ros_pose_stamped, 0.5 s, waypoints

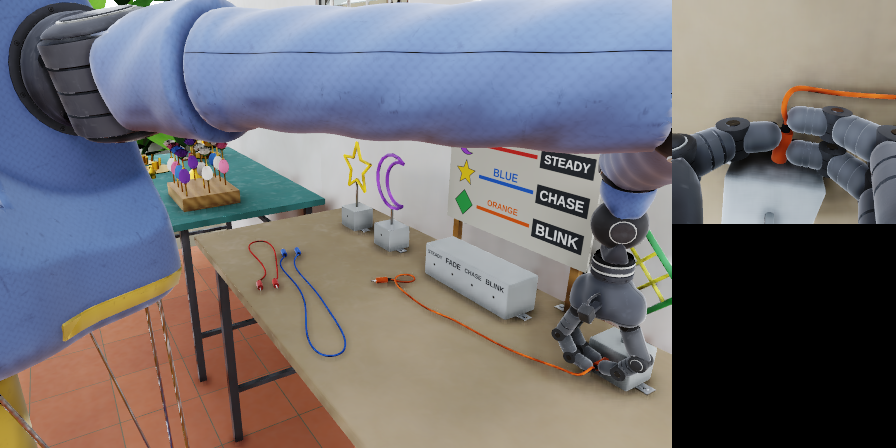R 604 -676 35, 5 -2 -100, 21 98 -1, 3, tips 0 -14 158, 15 11 160, -15 13 161. Base. Camera -217 -817 562, 71 62 -34, 65 -76 -2
pose: {position: {x: 0.6044, y: -0.6757, z: 0.0348}, orientation: {x: 0.108, y: 0.994, z: -0.006, w: 0.028}}
gripper: {position: 0.0032}
thumb: {thumb_x: 0.0000, thumb_y: -0.0138, thumb_z: 0.1582}
index: {index_x: 0.0152, index_y: 0.0111, index_z: 0.1598}
middle: {middle_x: -0.0152, middle_y: 0.0127, middle_z: 0.1605}
base: {forward: 0.0000, left: 0.0000, turn_left: 0.000}

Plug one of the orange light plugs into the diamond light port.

pose: {position: {x: 0.6100, y: -0.6770, z: 0.0350}, orientation: {x: 0.108, y: 0.994, z: -0.005, w: 0.028}}
gripper: {position: 0.0000}
thumb: {thumb_x: 0.0000, thumb_y: 0.0008, thumb_z: 0.1493}
index: {index_x: 0.0152, index_y: -0.0008, index_z: 0.1530}
middle: {middle_x: -0.0152, middle_y: -0.0014, middle_z: 0.1527}
base: {forward: 0.0001, left: 0.0000, turn_left: 0.000}
